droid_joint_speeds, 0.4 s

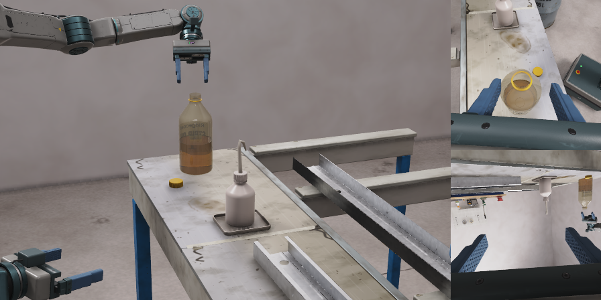R joints 31 10 68 88 -81 -79, 710 -143 1110, 26 95 -17, -96 26 0, 110. L joints 27 72 39 103 -106 81, 451 784 1212, 35 -61 -71, -87 -50 0, 68. Torso joints 943. Camera 1484 -1106 1771, -41 84 -34, 90 44 0

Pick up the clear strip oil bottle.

[0.00, 0.00, 0.00, 0.00, 0.00, 0.00, 0.00, -0.05, -0.06, 0.06, 0.00, 0.08, 0.03, 0.38, 0.000]
